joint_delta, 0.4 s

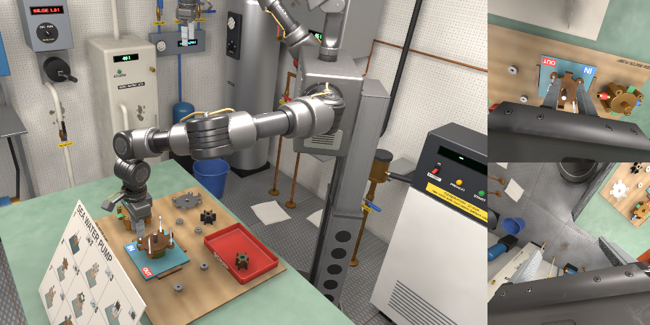R joints 142 7 -142 64 -85 62 124, 573 -242 543, 0 0 -100, 0 100 0, 110. L joints 96 44 -117 74 -68 10 -18, 577 446 141, 0 0 -100, 67 -75 1, 31. Torso joints 884. Base. Camera 235 1295 909, 4 -86 -51, -99 -9 7

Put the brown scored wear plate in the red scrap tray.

R500500501501500499500500 L440486499462549486488500
